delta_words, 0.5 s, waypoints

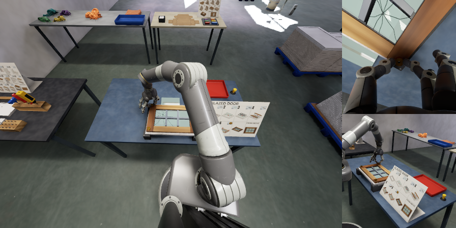R -160 760 589, 0 100 0, -87 0 -50, 18, tips 0 -22 175, 30 95 176, 0 20 178, -30 95 176. Base. Head 11 57. Camera 1681, 0 84 54, 100 0 0

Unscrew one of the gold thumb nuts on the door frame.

R right 1 near 1 ccw 35 open 4t500497500i500501500m500502500r500501499 B500500500 E500500
